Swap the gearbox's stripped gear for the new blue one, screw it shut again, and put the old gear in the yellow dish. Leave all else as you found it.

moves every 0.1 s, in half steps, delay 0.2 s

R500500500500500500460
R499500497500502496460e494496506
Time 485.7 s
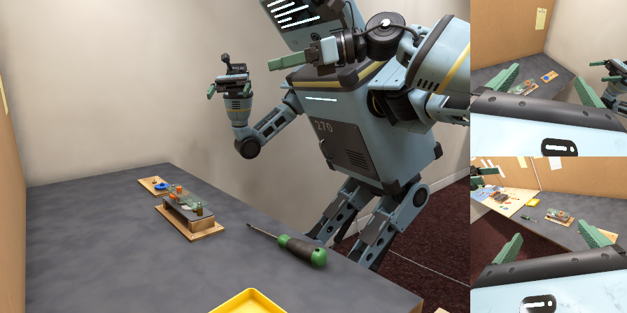C515 R492511492483534408402505520110e510568556 L520492418406521528528496596110e631515368

R498500492502506488460e488490518
R499500486502510479460e482482520
R497500480503512472500e480478516
R496500478503514470500e478474515
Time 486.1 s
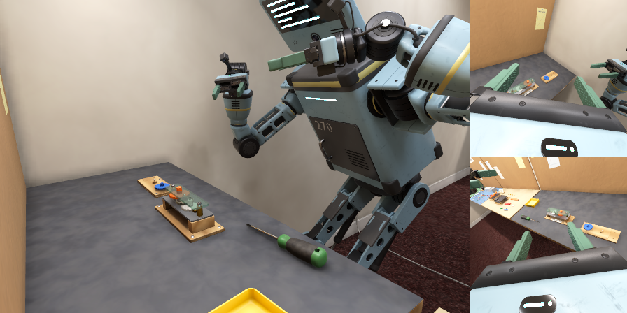C515 R492510490483537409404513524057e508565559 L520492418406521528528496596110e631515368

R496498478504516468500e473468522
R498500478505516466500e473466522
R497500480503516465500e481472501
R496500478502516467500e485476494
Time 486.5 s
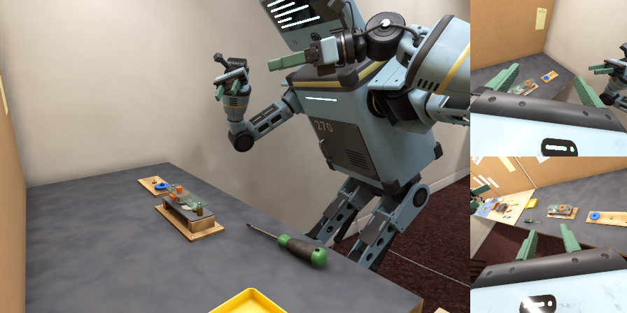C515 R491511485482544412413535535046e502558562 L520492418406521528528496596110e631515368

R497500476504516468500e484472496
R496500478504516468500e489474487
R498500478504516468500e492478482
R499500477504518468500e486472492
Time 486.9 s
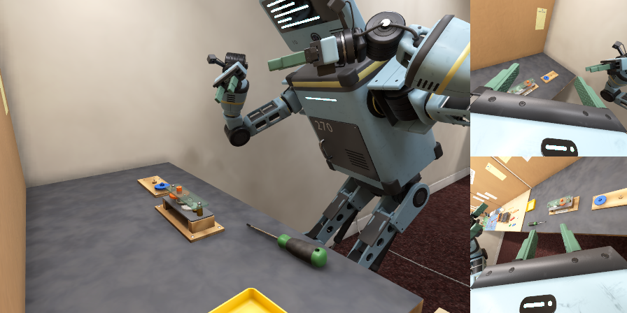C515 R490511480484551415430555546046e499553560 L520492418406521528528496596110e631515368

R498500478504520468500e487472491
R498500478505520469500e488472489
R496500478504518471500e488470493
R496500478504520471500e490474488
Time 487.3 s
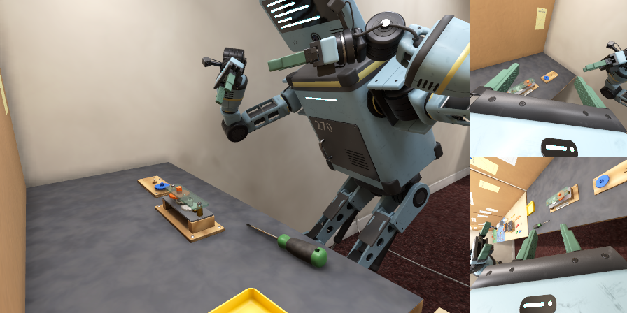C515 R490511475485558420453567557046e496546558 L520492418406521528528496596110e631515368

R498500478504522471500e489470492
R498500478504522471500e490470493
R496500478504520471500
R498500478504520471500e498478478
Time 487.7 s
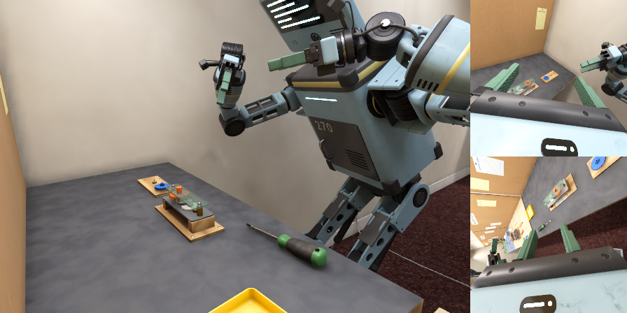C515 R489511470486564424479573565046e494540556 L520492418406521528528496596110e631515368

R500500479505520473500e494472490
R498498483503516477500e494474494
R498500487502512483500
R499500493501508489500
